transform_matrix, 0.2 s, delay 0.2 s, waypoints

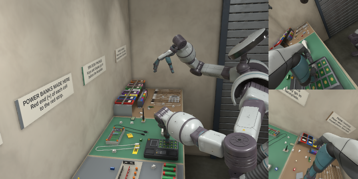R 692 -102 380, 0 0 -100, 100 0 0, 119, tips 21 -14 152, 30 130 154, 6 130 155. L 531 333 38, 0 0 -100, -27 96 0, 9, tips 24 -37 133, 26 -79 136, 9 -54 92. Base. Camera 195 1487 773, 41 -86 -31, -91 -42 -4
right matrix: 0.000 1.000 -0.001 0.692 1.000 0.000 -0.003 -0.102 -0.003 -0.001 -1.000 0.380; gripper: 0.119; thumb: 0.021 -0.014 0.152; index: 0.030 0.130 0.154; middle: 0.006 0.130 0.155
left matrix: -0.962 -0.273 -0.004 0.531 -0.273 0.962 0.000 0.333 0.004 0.001 -1.000 0.038; gripper: 0.009; thumb: 0.024 -0.037 0.133; index: 0.026 -0.079 0.136; middle: 0.009 -0.054 0.092
base: 0.000 0.000 0.000

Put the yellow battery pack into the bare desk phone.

right matrix: 0.000 1.000 -0.001 0.692 1.000 0.000 0.000 -0.102 0.000 -0.001 -1.000 0.381
left matrix: -0.962 -0.272 -0.004 0.531 -0.272 0.962 0.001 0.333 0.004 0.002 -1.000 0.074; gripper: 0.011
